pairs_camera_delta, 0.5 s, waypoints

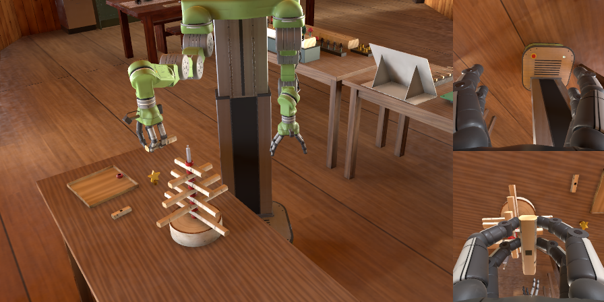R -251 -20 1601, 6 87 49, -66 -34 67, 19, tips 18 -18 146, 18 18 145, -18 18 145, -18 -18 145. L 280 -2 2127, 6 87 48, -100 7 -1, 126, tips 18 74 147, 18 -74 147, -18 -74 147, -18 74 147. Base. Camera 1131, -6 -87 -48

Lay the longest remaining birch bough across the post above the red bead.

R: position x=+15 y=+1 z=-15 rotation rx=-0.6 ry=+0.1 rz=-0.1 grip=-15 thumb thumb_x=+0 thumb_y=+22 thumb_z=-11 index index_x=+0 index_y=-31 index_z=-15 middle middle_x=+0 middle_y=-31 middle_z=-16 ring ring_x=+0 ring_y=+31 ring_z=-17 | L: position x=+0 y=+0 z=+0 | base forward=+0 left=+0 turn_left=+0.0
